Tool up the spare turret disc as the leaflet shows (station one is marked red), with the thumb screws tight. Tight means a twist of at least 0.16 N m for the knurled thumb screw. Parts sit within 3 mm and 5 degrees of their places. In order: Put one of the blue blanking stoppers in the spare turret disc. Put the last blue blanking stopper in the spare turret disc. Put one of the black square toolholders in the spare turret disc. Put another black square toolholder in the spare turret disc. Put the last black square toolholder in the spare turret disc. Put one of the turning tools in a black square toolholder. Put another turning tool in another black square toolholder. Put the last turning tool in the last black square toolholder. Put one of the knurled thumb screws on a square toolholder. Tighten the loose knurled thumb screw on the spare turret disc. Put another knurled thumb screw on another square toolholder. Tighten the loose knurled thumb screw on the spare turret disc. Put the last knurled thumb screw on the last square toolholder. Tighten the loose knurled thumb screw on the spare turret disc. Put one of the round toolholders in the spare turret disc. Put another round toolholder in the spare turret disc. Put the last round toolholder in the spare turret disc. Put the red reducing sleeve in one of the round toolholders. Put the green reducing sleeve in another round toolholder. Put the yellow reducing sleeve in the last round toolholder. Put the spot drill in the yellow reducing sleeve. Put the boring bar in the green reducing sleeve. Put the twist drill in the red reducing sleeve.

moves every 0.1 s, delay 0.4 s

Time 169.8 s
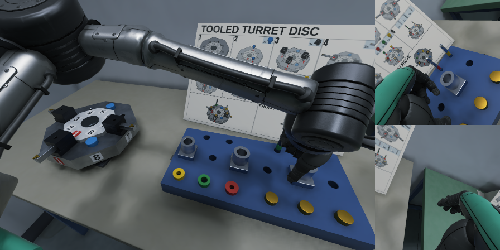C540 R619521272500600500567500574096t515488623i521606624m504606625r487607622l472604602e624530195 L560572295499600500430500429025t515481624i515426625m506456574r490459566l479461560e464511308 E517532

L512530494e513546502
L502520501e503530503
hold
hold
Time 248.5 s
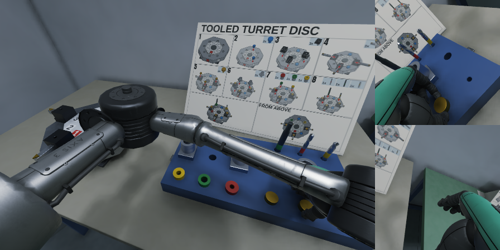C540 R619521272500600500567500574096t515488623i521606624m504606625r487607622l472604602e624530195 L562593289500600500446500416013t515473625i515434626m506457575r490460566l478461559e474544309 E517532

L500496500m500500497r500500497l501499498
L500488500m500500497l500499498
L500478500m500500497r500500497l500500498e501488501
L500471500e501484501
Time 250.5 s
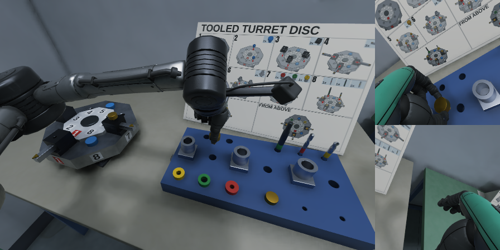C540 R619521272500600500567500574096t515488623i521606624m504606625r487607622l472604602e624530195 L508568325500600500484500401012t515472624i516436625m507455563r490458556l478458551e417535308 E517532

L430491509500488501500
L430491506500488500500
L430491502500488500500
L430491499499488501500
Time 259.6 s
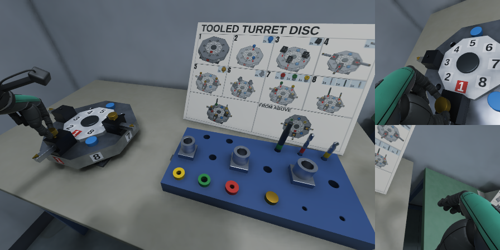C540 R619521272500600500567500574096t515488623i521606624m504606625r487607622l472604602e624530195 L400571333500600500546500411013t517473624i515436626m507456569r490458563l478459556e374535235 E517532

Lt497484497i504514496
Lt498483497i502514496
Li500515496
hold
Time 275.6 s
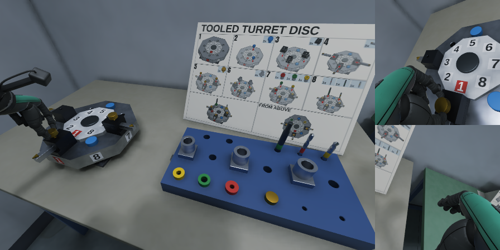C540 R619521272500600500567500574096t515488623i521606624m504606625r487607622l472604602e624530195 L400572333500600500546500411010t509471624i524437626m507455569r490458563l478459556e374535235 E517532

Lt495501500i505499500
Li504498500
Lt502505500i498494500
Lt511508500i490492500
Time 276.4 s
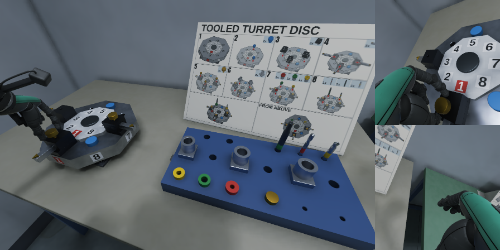C540 R619521272500600500567500574096t515488623i521606624m504606625r487607622l472604602e625530195 L400572333500600500546500411012t503472624i528435626m507455569r490458563l478459556e374535234 E517532

Lt501486497i501514497
Lt498487497i502513497
Lt497488497
Lt496487497i503512497
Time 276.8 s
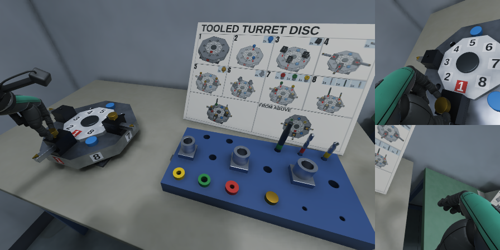C540 R619521272500600500567500574096t515488623i521606624m504606625r487607622l472604602e625530195 L400572333500600500546500411014t517474624i516435625m507455569r490458563l478459556e374535235 E517532

Lt496487497i504513496
Lt496485497i505513496
Lt496484497i505514496
Lt497484497i503514496
Lt498483498i501515497
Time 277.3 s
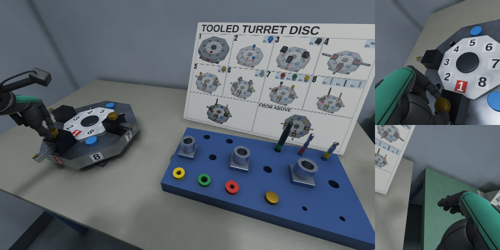C540 R619521272500600500567500574096t515488623i521606624m504606625r487607622l472604602e624530195 L400572333500600500546500411013t515473624i517436626m507455569r490458563l478459556e374535235 E517532

Li499514497
Lt496496500i503503500
Lt495500499i504500499
Li505498499
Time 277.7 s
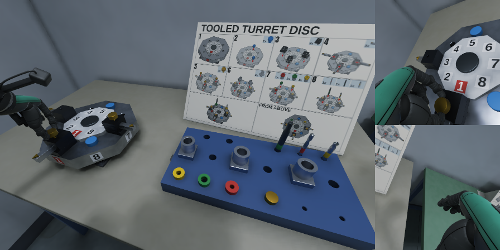C540 R619521272500600500567500574096t515488623i521606624m504606625r487607622l472604602e624530195 L400572333500600500546500411008t506470624i526439625m507455569r490458563l478459556e374535235 E517532

Lt500504500i500496500
Lt507507500i493492500
Lt514508500i486492500
Lt517506500i485495500
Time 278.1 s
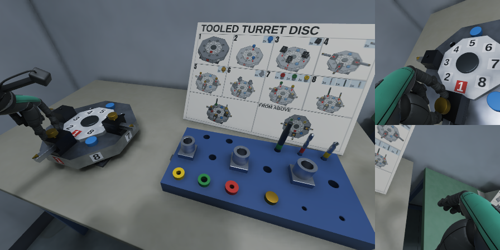C540 R619521272500600500567500574096t515488623i521606624m504606625r487607622l472604602e624530195 L400572333500600500546500411005t500468624i531441626m507455569r490458563l478459556e374535235 E517532

L500500500t512501500i490500500
Lt505493499i496508499
Lt501487498i500513498
Lt500486497i502514497
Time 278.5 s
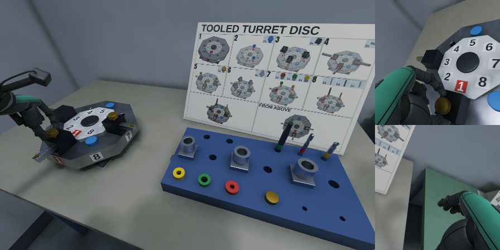C540 R619521272500600500567500574096t515488623i521606624m504606625r487607622l472604602e624530195 L400572333500600500546500411016t509475624i522432626m507455569r490458563l478459556e374535235 E517532

Lt497488497
Lt496488497i503512496
Lt496487497i504512496
Lt496486497i505513496
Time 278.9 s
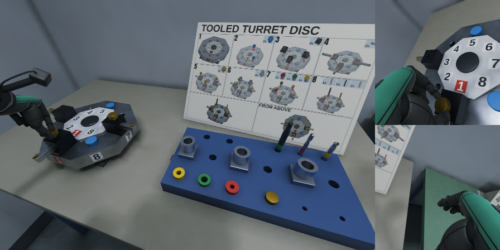C540 R619521272500600500567500574096t515488623i521606624m504606625r487607622l472604602e625530195 L400572333500600500546500411013t517473624i515436626m507456569r490458563l478459556e374535235 E517532

Lt496485497i505513496
Lt496484497i504514496
Lt497484498i502515497
Lt499484498i500515497
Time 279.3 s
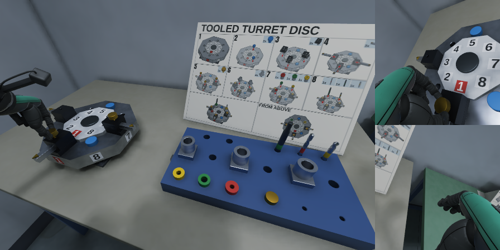C540 R619521272500600500567500574096t515488623i521606624m504606625r487607622l472604602e624530195 L400572333500600500546500411012t514473624i518436625m507455569r490458563l478459556e374535234 E517532

hold
Lt496498499i504501499
Lt495501499i505498499
Lt497502500i503497500
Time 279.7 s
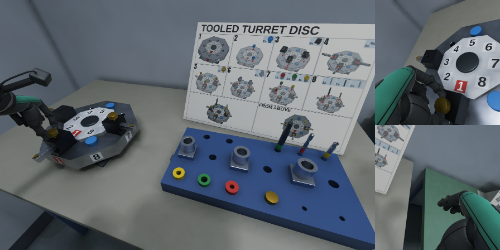C540 R619521272500600500567500574096t515488623i521606624m504606625r487607622l472604602e624530195 L400572333500600500546500411007t505469624i527439626m507455569r490458563l478459556e374535235 E517532

Lt504506500i497494500
Lt512508500i489492500
Lt517507500i484493500
Lt514503500i487497500
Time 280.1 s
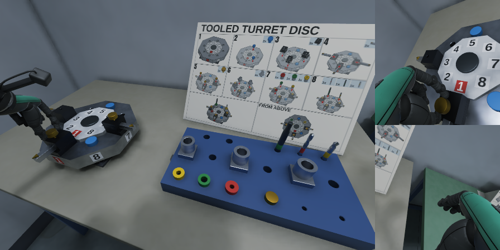C540 R619521272500600500567500574096t515488623i521606624m504606625r487607622l472604602e625530195 L400572333500600500546500411005t499468624i532440625m507455569r490458563l478459556e374535235 E517532

Lt507496499i493504499
Lt502489498i499512498
Lt501486497i502515497
L500500500t498487497
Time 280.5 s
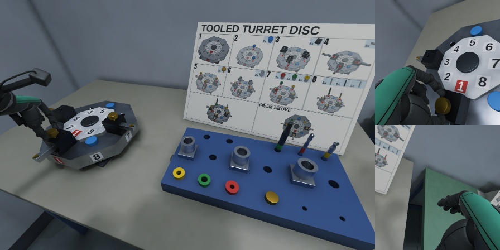C540 R619521272500600500567500574096t515488623i521606624m504606625r487607622l472604602e624530195 L400572333500600500546500411018t513476624i519431626m507455569r490458563l478459556e374535235 E517532

Lt497488497
Lt496487497i503512496
Lt496487497i505513496
Lt495486497i505513496
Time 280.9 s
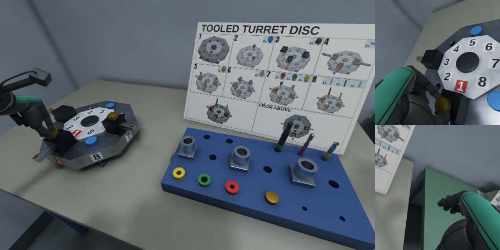C540 R619521272500600500567500574096t515488623i521606624m504606625r487607622l472604602e625530195 L400572333500600500546500411012t517473624i515436625m507456569r490458563l478459556e374535234 E517532

Lt496484497i505514496
Lt497484498i503514497
Lt499483498i502515497
hold
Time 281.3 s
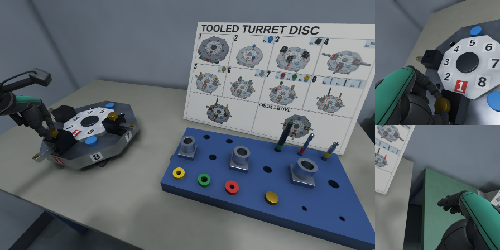C540 R619521272500600500567500574096t515488623i521606624m504606625r487607622l472604602e624530195 L400572333500600500546500411012t512473624i519436625m507455569r490458563l478459556e374535234 E517532

Lt497497500i503502500
Lt495501500i503499500
Li503498500
Lt501504499i499495499
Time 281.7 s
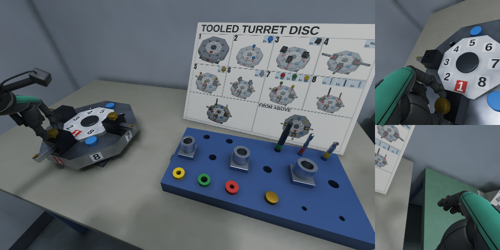C540 R619521272500600500567500574096t515488623i521606624m504606625r487607622l472604602e624530195 L400572333500600500546500411006t504468624i528440626m507455569r490458563l478459556e374535235 E517532

Lt509507500i492492500
Lt515508500i485492500
Lt516506500i486495500
Lt510499499i491502499
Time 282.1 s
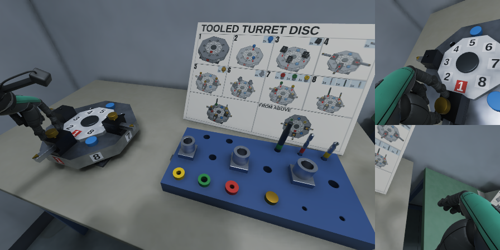C540 R619521272500600500567500574096t515488623i521606624m504606625r487607622l472604602e625530195 L400572333500600500546500411006t499469624i532440626m507455569r490458563l478459556e374535234 E517532

Lt505492498i498509498
Lt501487498i501514498
Lt498487498i502513498
Li502512497
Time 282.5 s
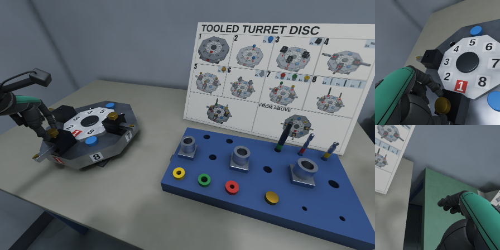C540 R619521272500600500567500574096t515488623i521606624m504606625r487607622l472604602e624530195 L400572333500600500546500411018t515476624i517431626m507455569r490458563l478459556e374535235 E517532

Lt497487497i503512496
Lt496487497i504513496
Lt495486497i504513496
Lt495485497i504514496
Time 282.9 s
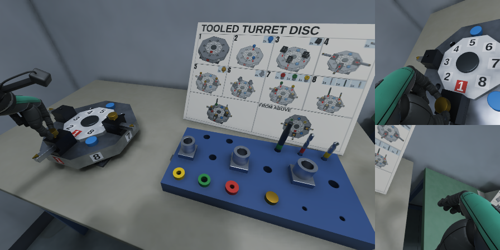C540 R619521272500600500567500574096t515488623i521606624m504606625r487607622l472604602e624530195 L400572333500600500546500411013t517473624i516436626m507455569r490458563l478459556e374535235 E517532

Lt497484497i504514496
Lt498483497i503515496
Li500515496
Lt497496500i503503500
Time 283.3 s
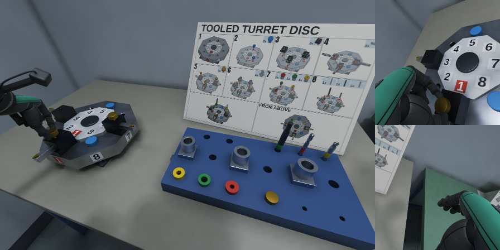C540 R619521272500600500567500574096t515488623i521606624m504606625r487607622l472604602e624530195 L400572333500600500546500411012t511472624i520436626m507455569r490458563l478459556e374535235 E517532

Lt496499500i503500500
Lt495501500i504498500
Lt498503500i501497500
Lt505507500i494493500
